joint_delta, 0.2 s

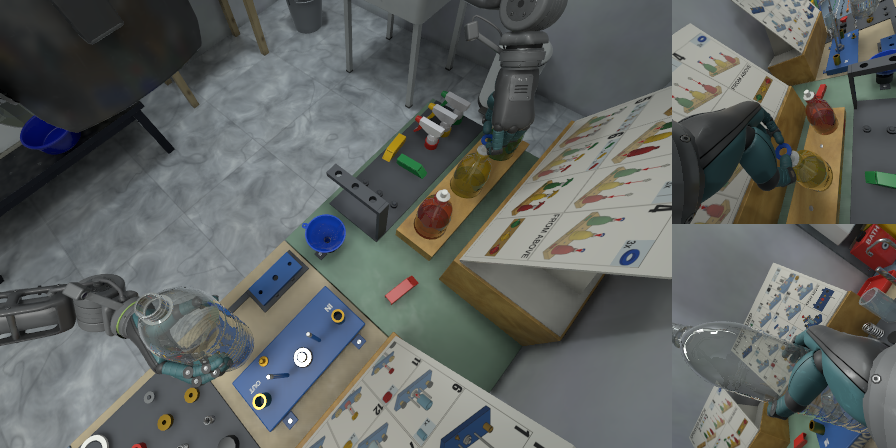R joints 78 74 -123 126 -65 -51 -129, 498 -197 240, 52 85 9, 85 -52 -7, 74, tips 12 3 124, 21 92 125, 4 92 125, -12 94 121. L joints 57 61 -53 79 97 -65 -42, 604 386 189, -1 0 -100, -64 77 1, 10, tips 17 -29 107, 18 -64 108, 7 -45 64, -10 -42 57. Torso joints 385. Base. Camera 696 -78 710, -34 24 -91, 73 68 -9

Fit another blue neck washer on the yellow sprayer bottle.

R502501501500502502498485t503524500i500486501m501492500r500497500 L508471505437535458480490t500497498i500505498m500500500r500500500 B500500500
